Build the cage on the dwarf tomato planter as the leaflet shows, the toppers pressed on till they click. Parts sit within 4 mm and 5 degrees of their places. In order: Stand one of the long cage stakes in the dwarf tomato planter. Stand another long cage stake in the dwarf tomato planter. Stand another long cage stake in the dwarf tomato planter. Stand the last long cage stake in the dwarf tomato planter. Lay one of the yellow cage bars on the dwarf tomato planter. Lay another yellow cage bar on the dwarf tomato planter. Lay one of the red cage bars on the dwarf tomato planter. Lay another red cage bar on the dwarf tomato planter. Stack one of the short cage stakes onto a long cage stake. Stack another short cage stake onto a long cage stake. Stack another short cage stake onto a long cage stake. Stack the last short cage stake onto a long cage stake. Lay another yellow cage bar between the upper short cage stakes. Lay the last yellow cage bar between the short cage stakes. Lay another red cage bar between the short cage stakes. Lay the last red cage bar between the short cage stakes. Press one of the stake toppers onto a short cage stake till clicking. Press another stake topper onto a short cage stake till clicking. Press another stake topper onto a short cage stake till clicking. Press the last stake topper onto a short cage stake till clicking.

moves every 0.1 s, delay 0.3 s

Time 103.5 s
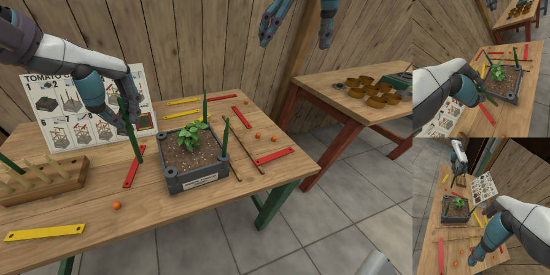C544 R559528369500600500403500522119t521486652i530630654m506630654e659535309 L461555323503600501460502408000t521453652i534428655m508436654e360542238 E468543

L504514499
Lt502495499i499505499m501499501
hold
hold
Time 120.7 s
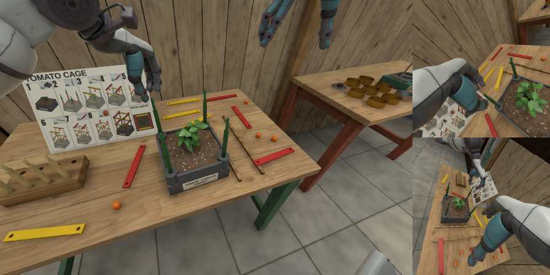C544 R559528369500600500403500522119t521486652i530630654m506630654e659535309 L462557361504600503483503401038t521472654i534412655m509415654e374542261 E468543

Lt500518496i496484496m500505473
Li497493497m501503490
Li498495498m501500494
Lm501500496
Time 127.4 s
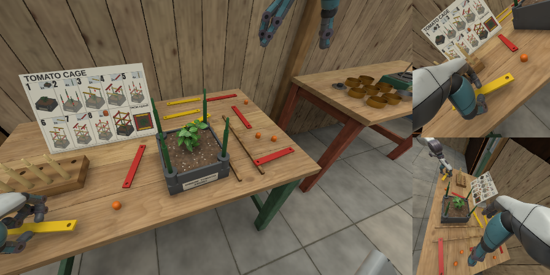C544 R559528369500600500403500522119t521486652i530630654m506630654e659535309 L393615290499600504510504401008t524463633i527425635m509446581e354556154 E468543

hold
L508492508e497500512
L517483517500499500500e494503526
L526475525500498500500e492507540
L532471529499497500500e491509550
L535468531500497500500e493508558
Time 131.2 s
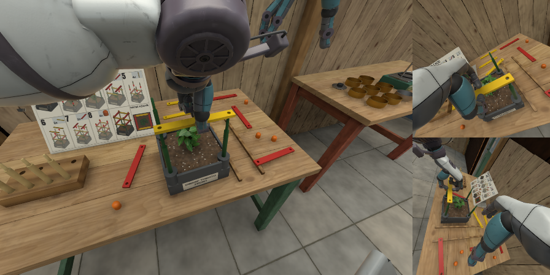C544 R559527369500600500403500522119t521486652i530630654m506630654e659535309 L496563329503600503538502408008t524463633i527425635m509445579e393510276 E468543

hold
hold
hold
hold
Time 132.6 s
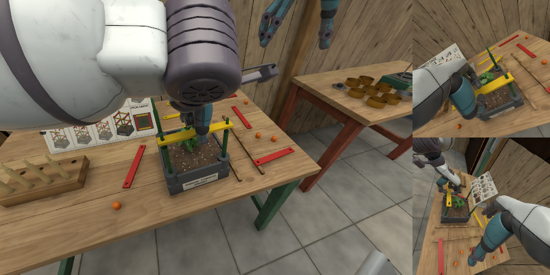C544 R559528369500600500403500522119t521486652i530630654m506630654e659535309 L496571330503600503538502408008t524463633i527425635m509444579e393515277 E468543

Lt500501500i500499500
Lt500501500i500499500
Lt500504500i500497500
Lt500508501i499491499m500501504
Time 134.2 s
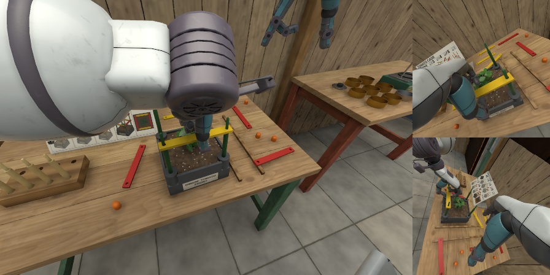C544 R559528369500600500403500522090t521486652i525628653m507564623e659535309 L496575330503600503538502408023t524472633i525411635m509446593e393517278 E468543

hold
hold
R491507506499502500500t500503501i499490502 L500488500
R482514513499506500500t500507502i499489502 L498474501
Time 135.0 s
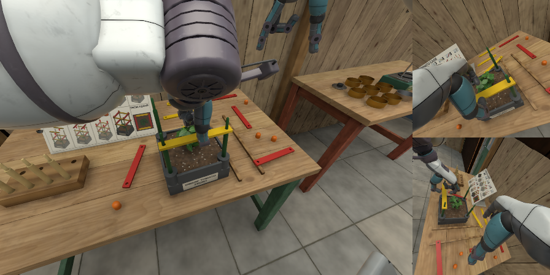C544 R554532373500600499404500528076t522491653i521619655m508554593e657535312 L496568330503600503537502407023t524472633i525411635m509446593e393515277 E468543

R462528525500512502500t500510499i500489496 L459466497499513500500
R463530525500512502500t500509499i501489491 L458468492499513500500
R464531524500512502500t500508496i502490486 L460470484499512500500
R464531524501511502500t501509489i503491484e480508520 L461473478499512500500e470503452
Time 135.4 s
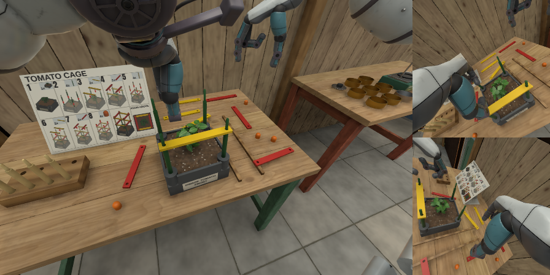C544 R539543384497600497410498544056t522504654i521607655m508554593e651538321 L482551331502600503523502403023t524472633i525411635m509446593e382509264 E468543

R465532523501511501500t502511483i502492490 L462476472500512500500
R465532523501511502500t502509484i501497495 L463478468500512500500
R465534523500511502500i501497499 L465482464499511501500
R466534523500511502500t500504496 L467485462498510501500e479508448
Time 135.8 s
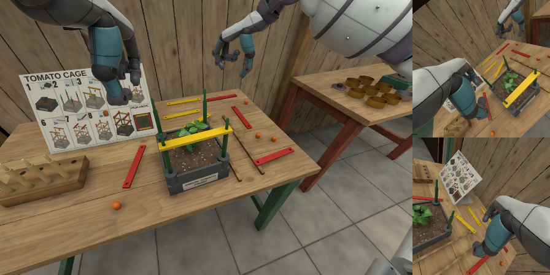C544 R523556394494600496419497559035t523517646i524592637m508554593e642543330 L465539323501600502504502400023t524472633i525411635m509446593e367510245 E468543

R467535522501511502500t500503499i500499500 L469487460498510500500
R467535522501511501500t500503500 L471489460498509500500
R467535522500511501500t500499502i500498500e473514517 L478492466499507500500
R468537522500510502500t500501500i499500500e472514516 L485495476499505500500
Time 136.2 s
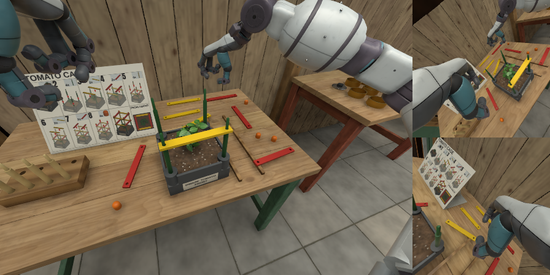C544 R509570405491600496430497571026t524525633i525589635m508554593e632548339 L450531307500600502488502401023t524472633i525411635m509446593e357514222 E468543

R469538521501510502500i500501500e472516514 L493498489
R469539521501510501500i500501500e470517514
R470539522500510501500 L500501501
R469539521500510502500
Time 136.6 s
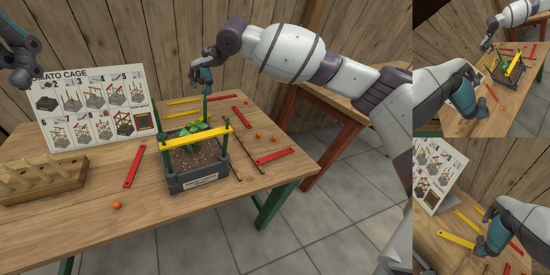C543 R495586414489599496441497581024t524527634i525588635m508554593e620555346 L441528294500600502478502402023t524472633i525411635m509446593e352518204 E468543

R469537520501510502500
R471536518501510501500
R477530515501508501500
R484521511501505501500
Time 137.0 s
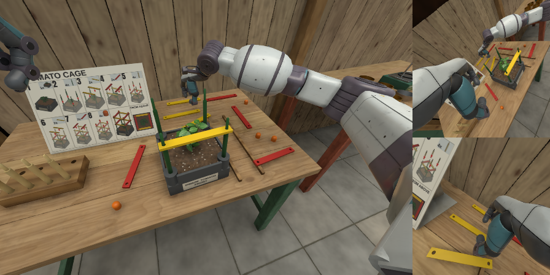C544 R482602423487599497454497589023t524528633i525589635m508554593e607562352 L441528294500600501478501402023t524472633i525411635m509446593e352519203 E468543

R492511506501503500500e491503502
hold
hold
hold
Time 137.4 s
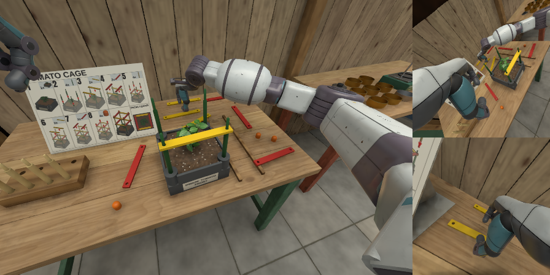C544 R473614429485599497463497593023t524528633i525589635m508554593e595570355 L441528294500600501478501402023t524472633i525411635m509446593e352519203 E468543

L500500500
hold
hold
hold
R500510500
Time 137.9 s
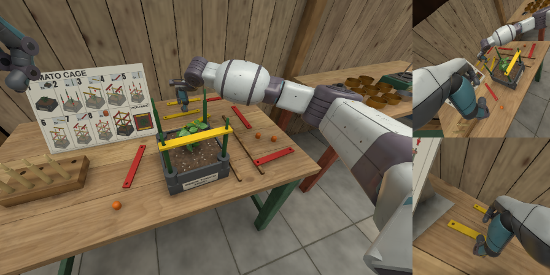C544 R473614429486599498464496593023t524528633i525589635m508554593e594569355 L441528294500600501478501402023t524472633i525411635m509446593e352519204 E468543

R500521501500501501500
R500527501
R500524500
R500518499
R500511500500500500500
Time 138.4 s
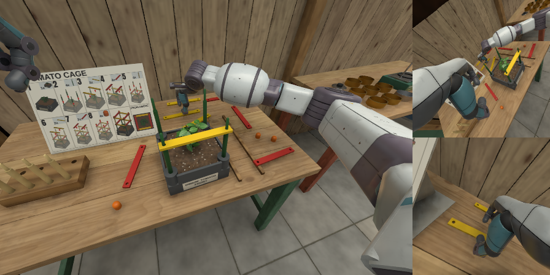C544 R473618430485599498464496593023t524528633i525589635m508554593e594571355 L441528294500600501478501402023t524472633i525411635m509446593e352519204 E468543

R500506500
hold
hold
R500502501
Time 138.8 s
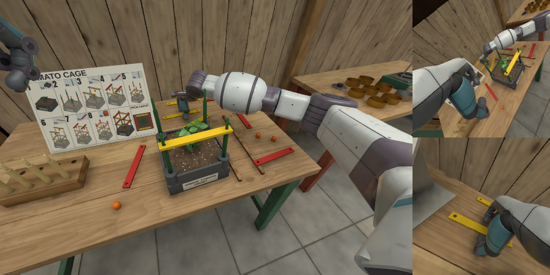C544 R472626430485599498465496593023t524528633i525589635m508554593e594575354 L441528294500600501478501402023t524472633i525411635m509446593e352519203 E468543

R500500501t500501501i500498500
Rt500504501i500495500
Rt500505500
Ri501495500
Ri501495500
Rt500502500i501495500
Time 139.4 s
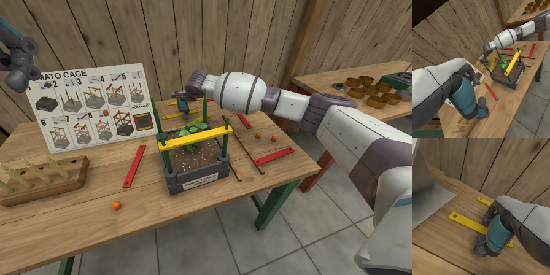C544 R472626430485599498464496593021t524529633i525587635m508554593e593575354 L441528294500600501478501402023t524472633i525411635m509446593e352519203 E468543

Rt500502500i500495500
Rt500503500i500495500
Rt500503500i500495500
Rt500504500i501495500
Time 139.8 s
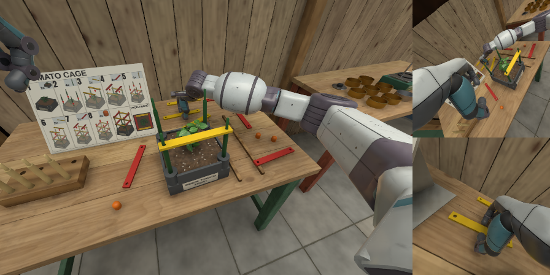C544 R472626430485599498465496593013t524533633i526580635m508554593e594575354 L441528294500600501478501402023t524472633i525411635m509446593e352519203 E468543

Rt500501499i500498499
Rt500504498i501495497m500500497
Rt501508496i502492495m500499496
Rt501509497i502492496m500500496
Rt501510497i502490496m500500496
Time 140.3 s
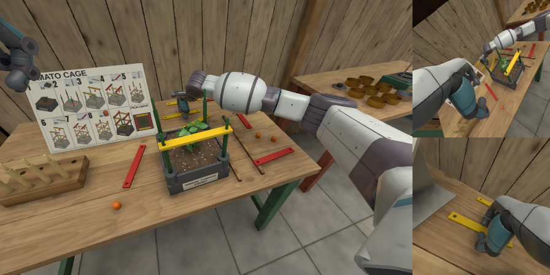C544 R473626430485599498465496593009t524536633i526576636m508554592e594575354 L441528294500600501478501402023t524472633i525411635m509446593e352519203 E468543

Rm501500496
Rt501511496m501500496
Ri501489495m500500496
hold
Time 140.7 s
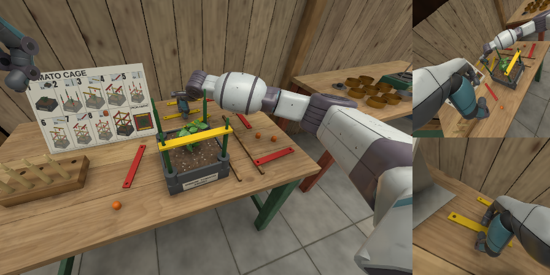C544 R473626430485599498465496593008t525536633i527575635m508554587e594575354 L441528294500600501478501402023t524472633i525411635m509446593e352519203 E468543

R500500500m500500496
R501497500e501495501
R501493500
R500485500m500502498
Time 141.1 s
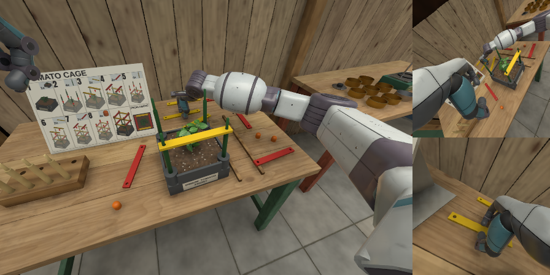C544 R472626430485599498465496593008t524536633i526575636m509554582e594575354 L441528294500600501478501402023t524472633i525411635m509446593e352519203 E468543

R499478499
R499476500
R500480500
R500489500
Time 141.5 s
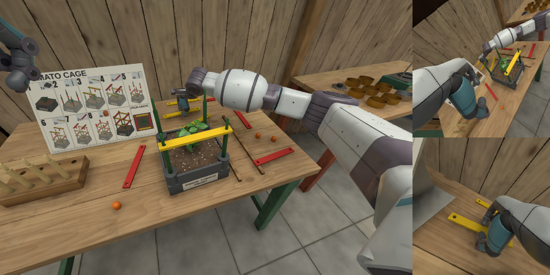C544 R473623430485599498465496593008t524536633i526575636m509554580e594573354 L441528294500600501478501402023t524472633i525411635m509446593e352519203 E468543

hold
hold
hold
hold
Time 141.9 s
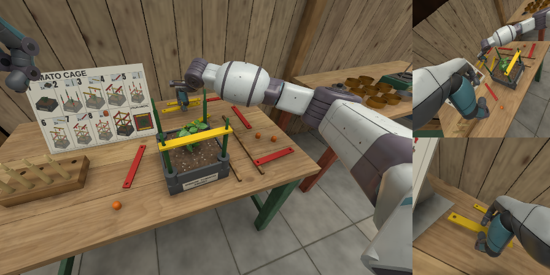C544 R473615430485599498465496593009t524536633i526575636m509556578e594571355 L441528294500600501478501402023t524472633i525411635m509446593e352519203 E468543

R502491493
R503481485
R504470476e513486499
R505464470e514483499
R506460468499501500500e514484499
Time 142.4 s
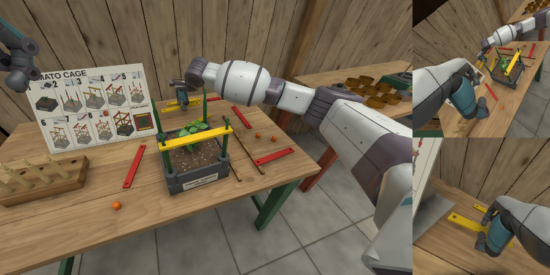C544 R473612427485599498465496593009t524536633i526575636m509556578e595570355 L441528294500600501478501402023t524472633i525411635m509446593e352519203 E468543

R506461468e512486499
R506462467e510486499
R506461466e509485499
R506462465499500500500e508485499
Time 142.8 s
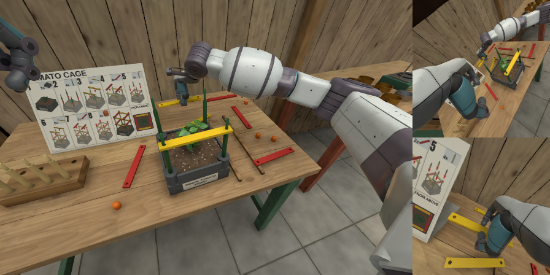C544 R475599417484599499465495594009t524536633i526575636m509556578e601564354 L441528294500600501478501402023t524472633i525411635m509446593e352519203 E468543

R506462464
R506464464
R506464464
R506465463498501500500
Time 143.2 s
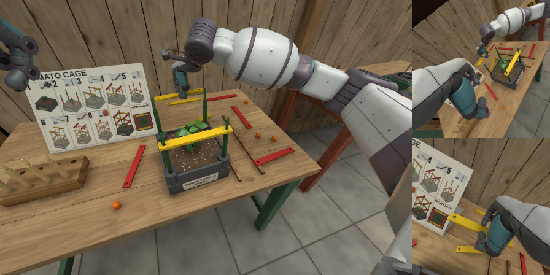C544 R478581400484599499466495594009t524536633i526575636m509556578e605558353 L441528294500600501478501402023t524472633i525411635m509446593e352519204 E468543

R506464462e501484501
R506467461e499484502
R506472463e498487502
R505491474e501495500
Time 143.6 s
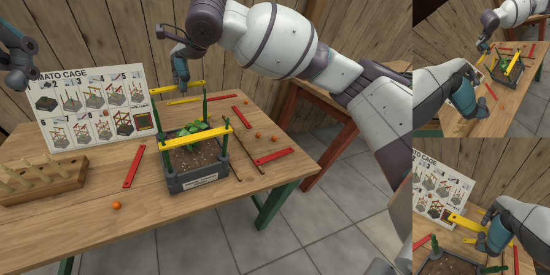C544 R480565384483599498467496594009t524536633i526575636m509556578e608553353 L441528294500600501478501402023t524472633i525411635m509446593e352519203 E468543

R502507487e504499498
R501512496e501504499
Re500502500
hold
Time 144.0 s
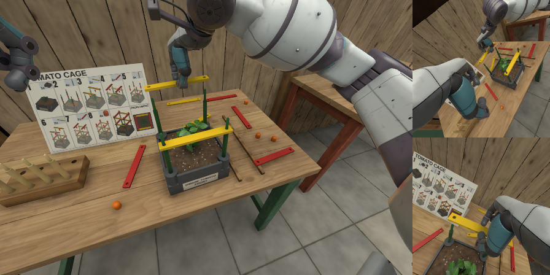C543 R483558371483599498467496594009t524536633i526575636m509556578e608548353 L441528294500600501478501402023t524472633i525411635m509446593e352519204 E468543

hold
hold
hold
R500500500
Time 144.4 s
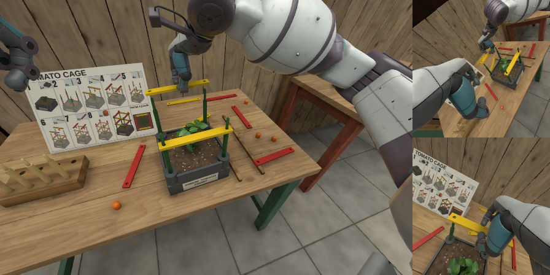C544 R483560370484599498467497594009t524536633i526575636m509556578e609548353 L441528294500600501478501402023t524472633i525411635m509446593e352519203 E468543

hold
R500501500
R501505500500501501500
R501510500499501502500
R501511500
R500509500
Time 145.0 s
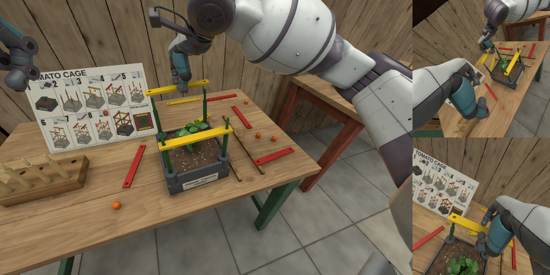C544 R483560370484599497466497594009t524536633i526575636m509556578e609548353 L441528294500600501478501402023t524472633i525411635m509446593e352519203 E468543

R500508500
R500506500
R500503500
R500501500
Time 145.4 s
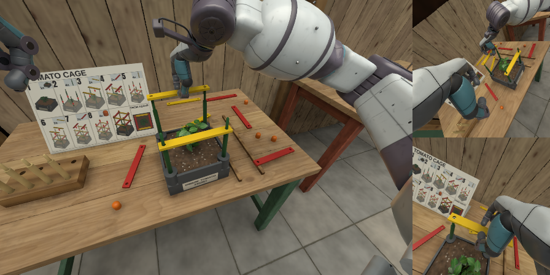C544 R483565370482598497467497594009t524536633i526575636m509556578e611550352 L441528294500600501478501402023t524472633i525411635m509446593e352519203 E468543

hold
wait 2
R500506500
R500512500
R500516500
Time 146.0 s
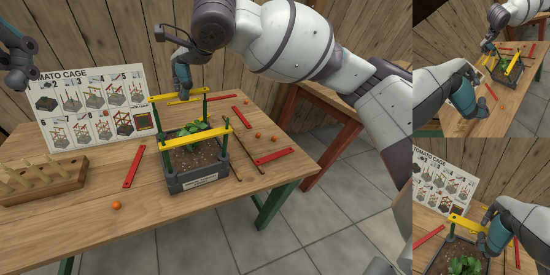C544 R483566370482598497467497594009t524536633i526575636m509556578e611551351 L441528294500600501478501402023t524472633i525411635m509446593e352519203 E468543

R500517500t501508497i501492496
R500515499t500503499i500497499
R500511499t500499500i500501500
R501505500
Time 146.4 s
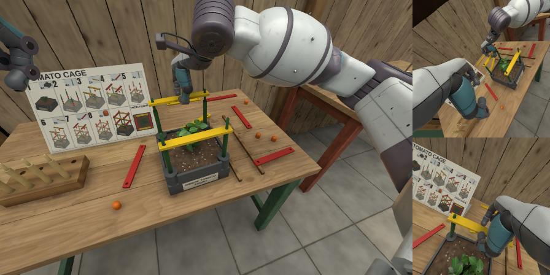C544 R483570370482598497467497594009t524536633i526575636m509556578e612553351 L441528294500600501478501402023t524472633i525411635m509446593e352519203 E468543

Rt500499500i500501500
R500501500t500498500i500501500
Rt500496500i499503500
Rt500493500i499509499m500499504
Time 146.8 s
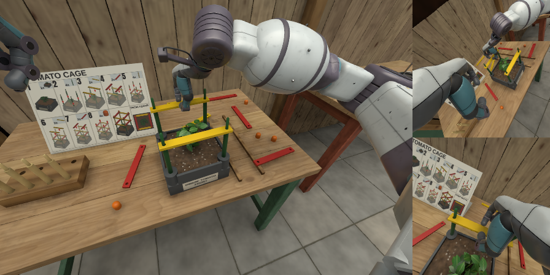C544 R483575370482598497467497594010t524536633i526576636m509556578e613555350 L441528294500600501478501402023t524472633i525411635m509446593e352519203 E468543

Rt500491501i498511499m500498508
Rt500495500m500498509
Rt500499500i499504500m500500509
R500497500i500501500
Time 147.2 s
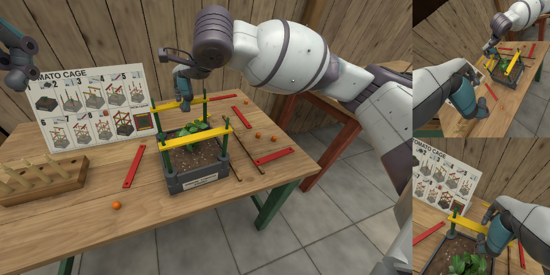C544 R483575370482598497467497594016t524531633i526580636m509556579e613555350 L441528294500600501478501402023t524472633i525411635m509446593e352519203 E468543

R500486501t500502500m500501504e498492502
R502475505e499487502
R508470519501500499500
R515473534501500498500
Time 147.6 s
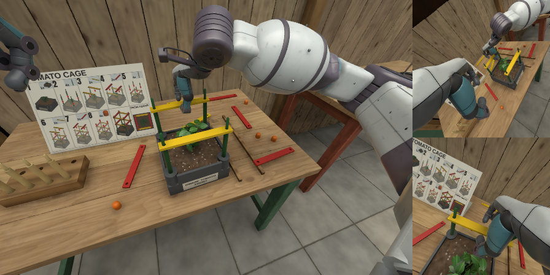C544 R483575370482598497467497594024t524527634i525588635m509554591e613555350 L441528294500600501478501402023t524472633i525411635m509446593e352519203 E468543

R519483546
R521493551501501498500m500500501
R522504551501501497500
R522512550501500498500e511500494
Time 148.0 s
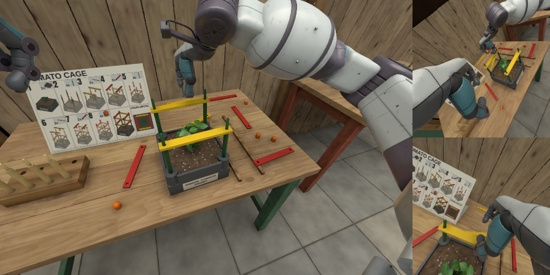C544 R485565376483599498467497594023t524528634i525588635m509555592e613550351 L441528294500600501478501402023t524472633i525411635m509446593e352519204 E468543

R521521547502500498500e510502494
R520527545502500498500e507507495
R519530544502501498500e506507496
R519532544502501498500
